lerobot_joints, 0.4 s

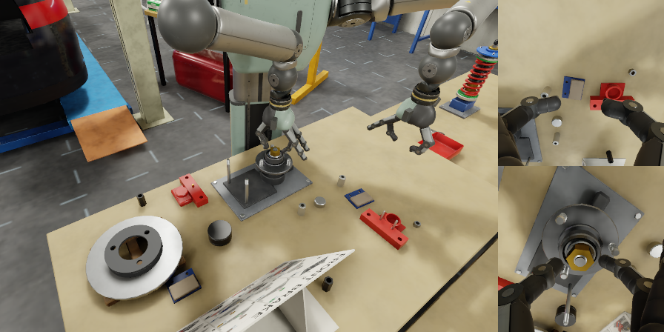R joints 101 3 -108 134 -70 -4 157, 271 -5 141, 0 0 -100, 47 88 0, 41, tips 0 -31 145, 23 93 137, 0 29 147, -23 95 136. L joints 126 70 -129 134 -79 4 -6, 374 342 194, 0 2 -100, 92 40 1, 42, tips 0 31 129, 23 -103 129, 0 -29 131, -23 -103 129. Torso joints 797. Base. Camera 968 -192 707, -73 11 -67, 14 99 1
{"right_j1.pos": 101.3, "right_j2.pos": 3.0, "right_j3.pos": -107.9, "right_j4.pos": 133.8, "right_j5.pos": -70.1, "right_j6.pos": -3.6, "right_j7.pos": 156.7, "right_grip.pos": 33, "right_thumb_x.pos": 0.0, "right_thumb_y.pos": -30.7, "right_thumb_z.pos": 144.5, "right_index_x.pos": 23.0, "right_index_y.pos": 93.2, "right_index_z.pos": 137.0, "right_middle_x.pos": 0.0, "right_middle_y.pos": 28.5, "right_middle_z.pos": 146.5, "right_ring_x.pos": -23.0, "right_ring_y.pos": 95.1, "right_ring_z.pos": 135.5, "left_j1.pos": 125.8, "left_j2.pos": 69.7, "left_j3.pos": -129.2, "left_j4.pos": 133.8, "left_j5.pos": -79.0, "left_j6.pos": 4.2, "left_j7.pos": -5.9, "left_grip.pos": 33, "left_thumb_x.pos": 0.0, "left_thumb_y.pos": 30.9, "left_thumb_z.pos": 129.1, "left_index_x.pos": 23.0, "left_index_y.pos": -102.9, "left_index_z.pos": 128.9, "left_middle_x.pos": 0.0, "left_middle_y.pos": -29.0, "left_middle_z.pos": 130.6, "left_ring_x.pos": -23.0, "left_ring_y.pos": -102.5, "left_ring_z.pos": 129.0, "t1.pos": 797.4, "forward.pos": 0.0, "left.pos": 0.0, "turn_left.pos": 0.0}

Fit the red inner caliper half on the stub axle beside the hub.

{"right_j1.pos": 106.3, "right_j2.pos": 14.4, "right_j3.pos": -108.1, "right_j4.pos": 137.9, "right_j5.pos": -69.4, "right_j6.pos": 0.4, "right_j7.pos": 135.5, "right_grip.pos": 33, "right_thumb_x.pos": 0.0, "right_thumb_y.pos": -30.4, "right_thumb_z.pos": 144.5, "right_index_x.pos": 23.0, "right_index_y.pos": 102.1, "right_index_z.pos": 129.4, "right_middle_x.pos": 0.0, "right_middle_y.pos": 29.1, "right_middle_z.pos": 146.7, "right_ring_x.pos": -23.0, "right_ring_y.pos": 102.4, "right_ring_z.pos": 128.9, "left_j1.pos": 125.8, "left_j2.pos": 69.5, "left_j3.pos": -129.1, "left_j4.pos": 133.8, "left_j5.pos": -78.9, "left_j6.pos": 4.2, "left_j7.pos": -5.7, "left_grip.pos": 33, "left_thumb_x.pos": 0.0, "left_thumb_y.pos": 30.7, "left_thumb_z.pos": 129.3, "left_index_x.pos": 23.0, "left_index_y.pos": -102.8, "left_index_z.pos": 129.0, "left_middle_x.pos": 0.0, "left_middle_y.pos": -29.1, "left_middle_z.pos": 130.5, "left_ring_x.pos": -23.0, "left_ring_y.pos": -102.5, "left_ring_z.pos": 128.9, "t1.pos": 797.7, "forward.pos": 0.0, "left.pos": 0.0, "turn_left.pos": 0.0}
